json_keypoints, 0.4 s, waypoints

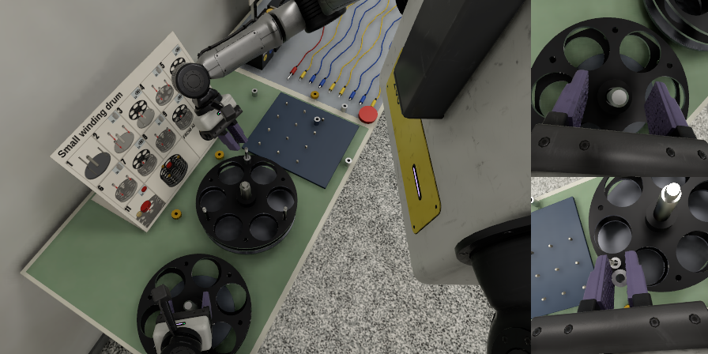R 323 -233 181, -53 41 -74, 61 79 0, 16. L 407 128 126, 12 -69 -71, -99 -17 0, 65. Base. Camera 243 225 880, 1 -46 -89, -100 -1 -1
{"right": {"points": [387.3, -282.7, 269.2, 312.2, -247.5, 180.5, 334.6, -218.7, 180.5]}, "left": {"points": [391.9, 211.1, 211.1, 365.0, 120.5, 125.9, 448.3, 134.9, 126.2]}, "base": [0.0, 0.0, 0.000]}

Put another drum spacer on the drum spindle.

{"right": {"points": [463.0, -131.4, 267.5, 393.5, -89.4, 178.6, 405.8, -73.7, 178.6]}, "left": {"points": [392.0, 211.4, 211.2, 365.0, 120.8, 126.0, 448.3, 135.2, 126.3]}}
